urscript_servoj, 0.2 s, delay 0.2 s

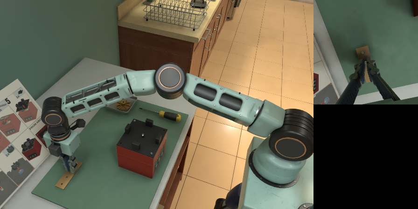R joints 6 77 53 50 -55 72 -56, 683 162 37, 0 0 -100, -100 -1 0, 8. Torso joints 430. Base. Camera 223 575 855, 24 -70 -67, -93 -36 5
servoj([0.0969, 1.3493, 0.9331, 0.8698, -0.9661, 1.2629, -0.9780])
rq_move(241)
set_torso([0.430])
set_base([0.000, 0.000, 0.0000])

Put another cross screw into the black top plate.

servoj([0.1164, 1.3228, 0.9443, 0.9078, -0.9663, 1.2672, -1.0348])
rq_move(255)
